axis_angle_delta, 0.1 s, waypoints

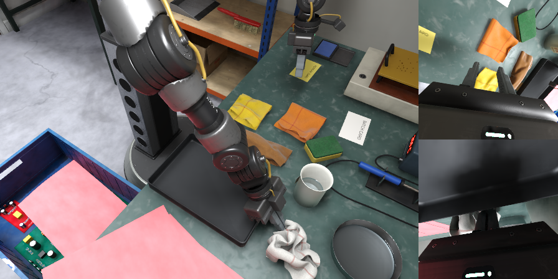R 623 -294 16, 59 -1 -81, 1 100 0, 2. L 462 108 168, 17 -14 -98, 22 -96 18, 40. Base. Camera 637 -634 741, -35 51 -79, 83 56 0

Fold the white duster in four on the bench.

right position: 0.0 0.0 0.0; rotation: 0.70 0.53 0.48 1.0; gripper: 0.0
left position: 0.0 0.0 -0.1; rotation: -0.27 -0.12 -0.95 0.7
base: 0.0 0.0 0.0
